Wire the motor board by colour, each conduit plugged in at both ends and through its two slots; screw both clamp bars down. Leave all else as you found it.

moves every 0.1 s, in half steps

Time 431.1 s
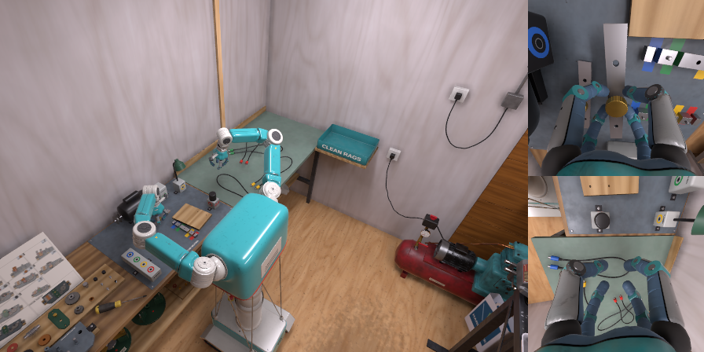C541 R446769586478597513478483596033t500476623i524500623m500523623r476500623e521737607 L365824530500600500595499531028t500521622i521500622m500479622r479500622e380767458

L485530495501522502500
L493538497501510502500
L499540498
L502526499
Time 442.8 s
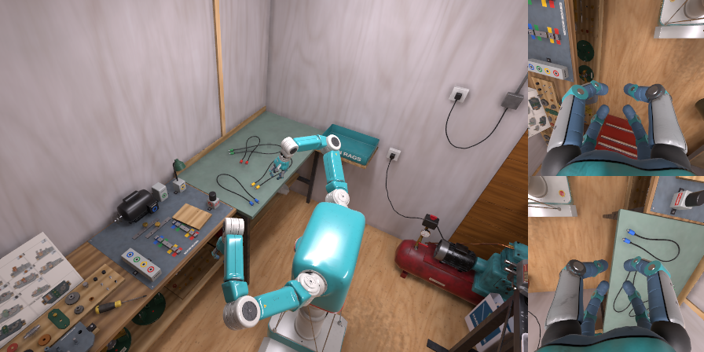C541 R528769567477597510467482593033t500476623i524500623m500523623r476500623e601737596 L467767435478597510592517536034t500524623i523500623m500476623r476500623e490741363

B514499468
B520498455
R500500504 L497500506 B524498450
B525497450
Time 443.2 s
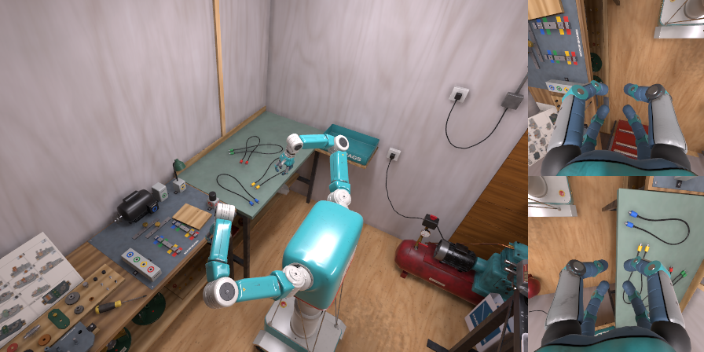C541 R538769578479597514482482597033t500476623i524500623m500523623r476500623e614737596 L457767457479597513596518521034t500524623i523500623m500476623r476500623e468741383

B524495456
B520494468
B513492486
R499496496 L502496493 B506491500
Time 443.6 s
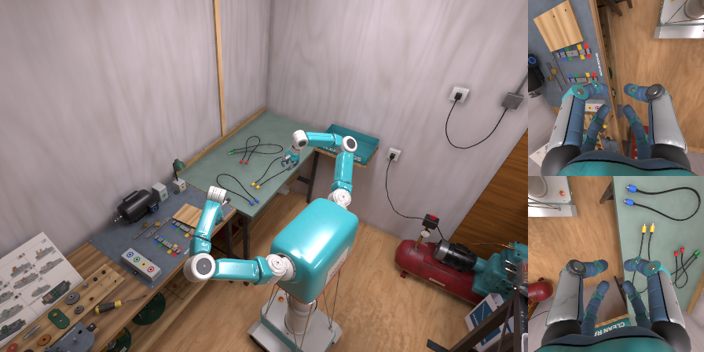C541 R545769588481597516495483598033t500476623i524500623m500523623r476500623e623737594 L450768478482597516598517508034t500524623i523500623m500476623r476500623e450741403

L506494489 B509491498
R505496496 B523491484
B537490477
B547493480
